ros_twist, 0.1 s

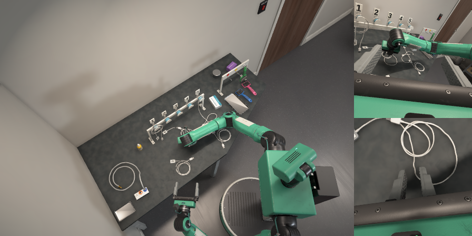R 612 -398 873, 9 -42 -91, -98 -21 0, 24. L 571 17 1188, -7 -99 -7, -96 5 26, 110. Camera 524 325 2578, 8 -47 -88, -100 -6 -6

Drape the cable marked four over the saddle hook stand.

right_twist: {linear: {x: 0.009, y: -0.051, z: -0.118}, angular: {x: 0.00, y: 0.00, z: 0.00}}
right_gripper: {position: 0.024}
left_twist: {linear: {x: 0.000, y: -0.004, z: 0.000}, angular: {x: 0.00, y: 0.00, z: 0.00}}
left_gripper: {position: 0.110}
